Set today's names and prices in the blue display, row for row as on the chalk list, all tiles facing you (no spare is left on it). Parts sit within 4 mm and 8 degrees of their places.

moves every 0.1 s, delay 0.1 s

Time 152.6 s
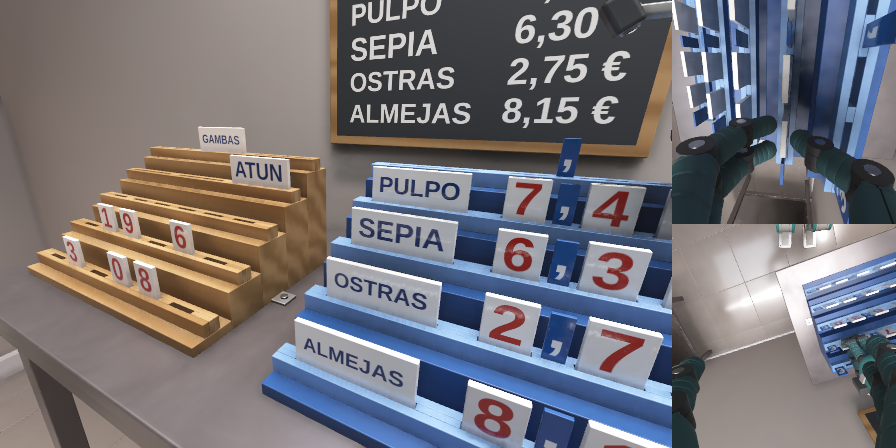C519 R578451261500600501430500571126t500425646i512574647m488574647e592427196 L565508310496600494550507586011t500515645i512486647m488486646e493447316 E545519

L468478522501500499500t500501500
L458489528502500499500e455486521
L453495531502500499500
L453496531502500499500
L453497531
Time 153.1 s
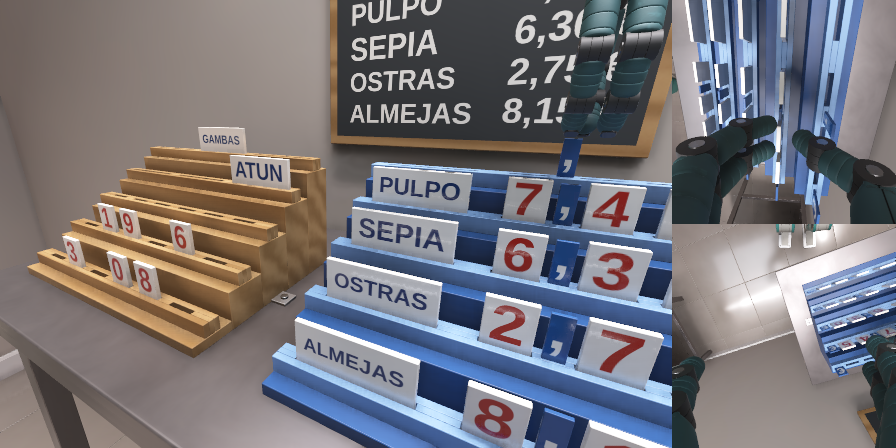C519 R578451261500600501430500571126t500425646i512574647m488574647e592427196 L546501323498600497550504587012t500515645i512486647m488486646e470440326 E545519

L454497532501500500500
L454497532502500500500
L453497531502500499500
L453497531502500499500
L454497531e458500499
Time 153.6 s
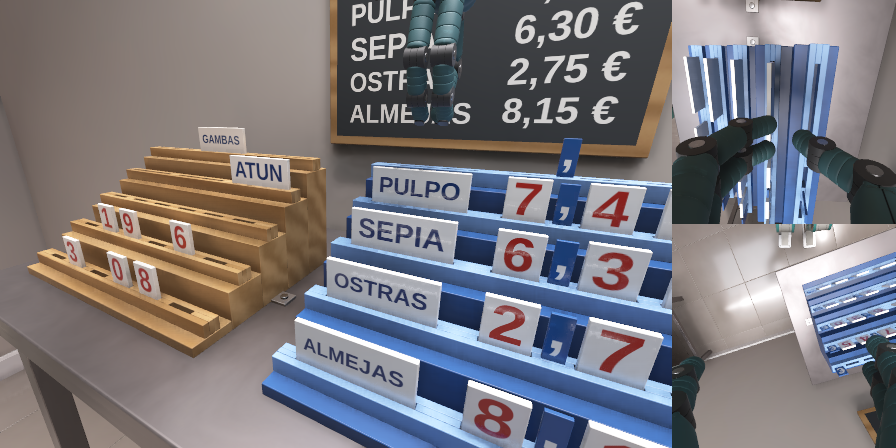C519 R578451261500600501430500571126t500425646i512574647m488574647e592427196 L520499340500600500550500587013t500516645i512486647m488486646e444441330 E545519

L454497531502500500500e460499496
L454497531502500499500
L454498532502500499500
L454498532
L454496532502500500500
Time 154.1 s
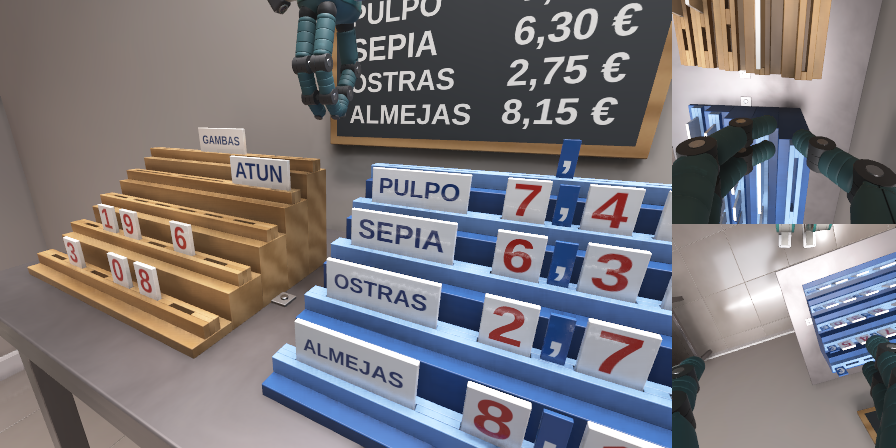C519 R578451261500600501430500571126t500425646i512574647m488574647e592428196 L492498359501600503550497587013t500516645i512486647m488486646e423443327 E545519

L453497531502500499500
L453497531502500499500
L454497531502500499500
L454497532502500500500
L456497531502499500500
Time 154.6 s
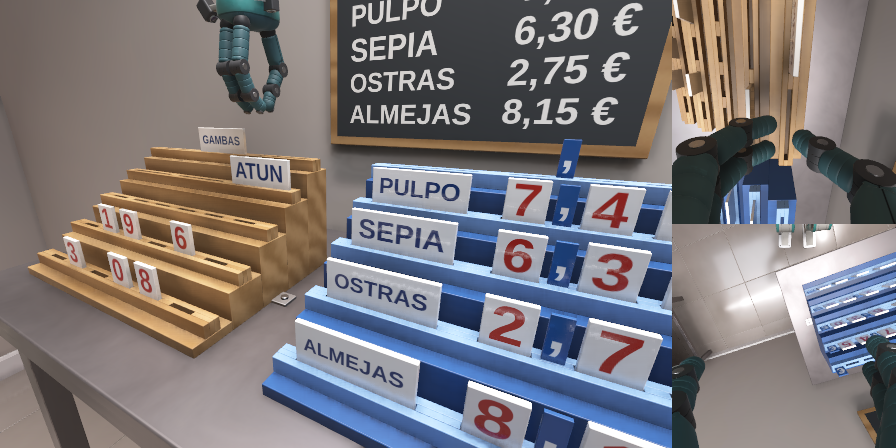C519 R578451261500600501430500571126t500425646i512574647m488574647e592428196 L466496376503600506550493586013t500516645i512486647m488486646e409446323 E545519

L464498525
L473498518501500500500
L486499509
L495499503
L500500500
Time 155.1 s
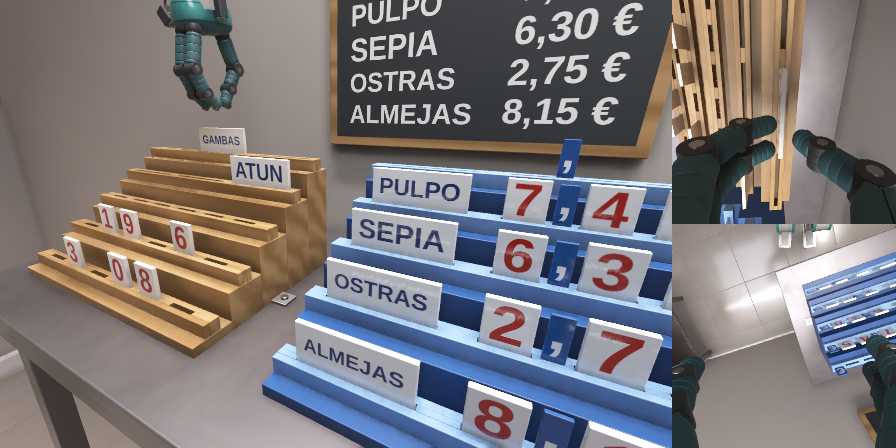C519 R578451261500600501430500571126t500425646i512574647m488574647e592428196 L454495384503600507549492587013t500516645i512486647m488486646e407446322 E545519

hold
hold
hold
L500515501
L499529501
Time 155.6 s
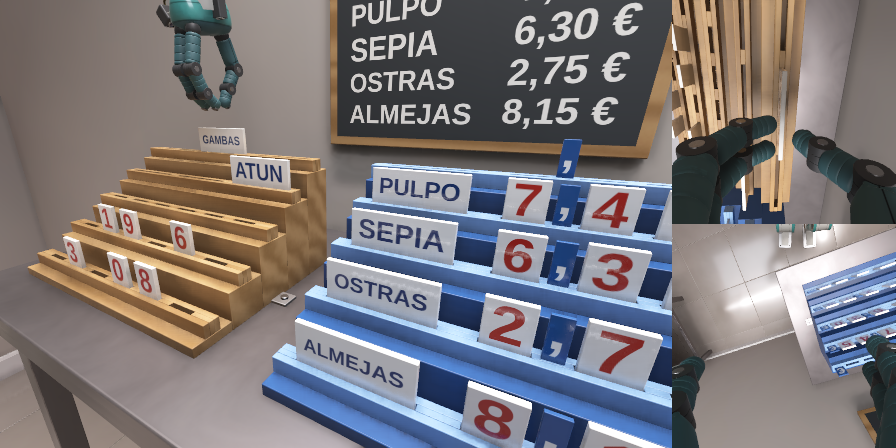C519 R578451260500600501430500571126t500425646i512574647m488574647e592428196 L454497384503600508549492587013t500516645i512486647m488486646e406447322 E545519

L499531501
L499523500t500496500i500504500m500504500e498501499
L500513500i500505500m500505500e499499499
L500505500t500496500i500505500e500499500
L500504500500500500500t500496500i500505500m500505500
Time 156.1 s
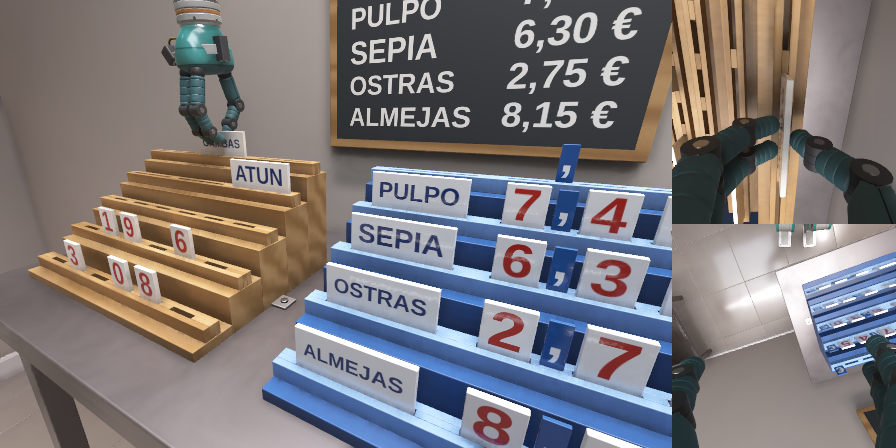C519 R578452260500600500430500571126t500425646i512574647m488574647e591428196 L454509385503600508549492587005t500512645i512490647m488489647e406449322 E545519

L500499500500500500500t500496500i500505500m500505500
L500488500498500501500t500501500i500501500m500505500
L500477500496500502500t500494498i500505498m500504498
L502467500497500502500t500482491i500514493m500513493
L505462498t500471483i500522488m500520489
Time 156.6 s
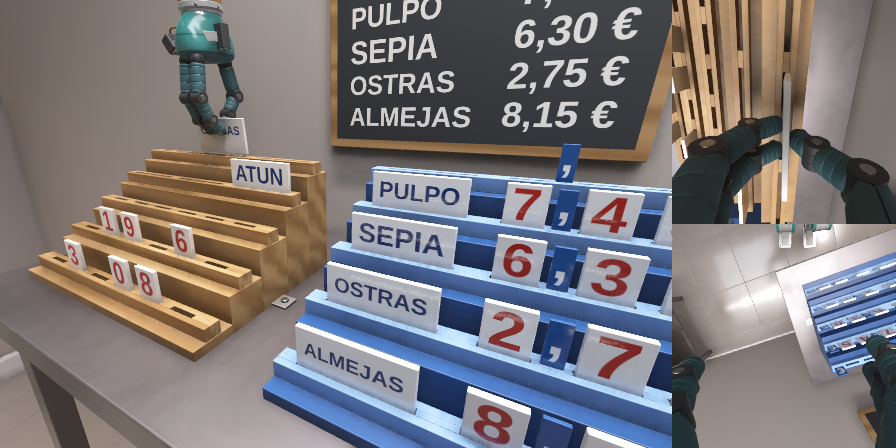C519 R578452261500600500430500571126t500425646i512574647m488574647e591428196 L454501385501600504549496587000t500510645i512492647m488493646e408448323 E545519

L517467491499500502500t500470480i500524486m500522487
L532478482499500502500t500471481i500525486m500523487
L542490477499500503500e519491506
L545497476499500503500t500472482
L546500475499500503500
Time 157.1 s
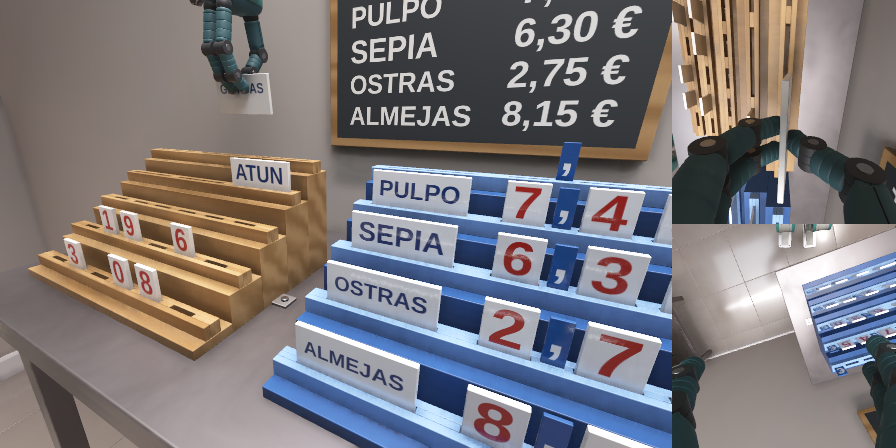C519 R578451261500600500430500572126t500425646i512574647m488574647e592428196 L471490375496600502550500587000t500508644i512493646m488493646e418443326 E545519

L546499475499500502500
L546502475499500502500
L546502475499500502500
L546501475499500503500
L545501476499500503500e537493502
